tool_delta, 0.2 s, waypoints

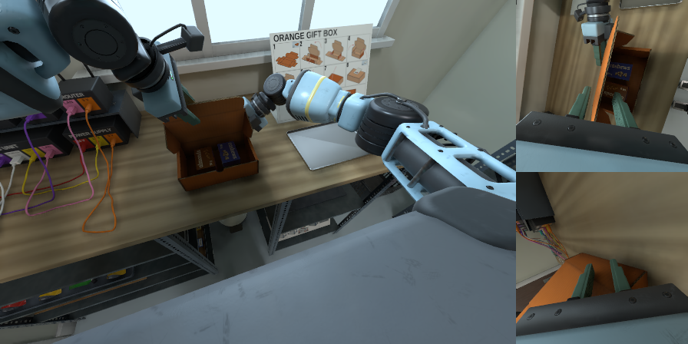R -93 400 467, -74 63 -22, 60 77 19, 30. L -150 224 343, 13 85 50, 28 46 -85, 40. Base. Head -18 53. Camera 448, 0 80 60, 100 0 0

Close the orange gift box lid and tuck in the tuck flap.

L500500500500500500460 B500500500 E500500
